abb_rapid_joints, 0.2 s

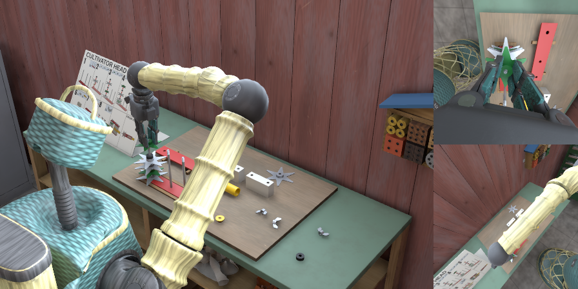R joints 131 4 73 96 -49 -76 11, 572 234 175, 0 0 -100, 94 -35 0, 21. Torso joints 473. Camera -588 -949 1194, 67 52 -54, 60 -80 -3
MoveAbsJ [131.5,4.3,73.4,96.4,-48.9,-76.4,11.1], vmax, fine, tool0;
g_MoveTo 21.2;
Set_torso [472.6];

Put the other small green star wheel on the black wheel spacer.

MoveAbsJ [131.5,4.4,73.3,96.5,-48.9,-76.3,11.1], vmax, fine, tool0;
g_MoveTo 13.5;
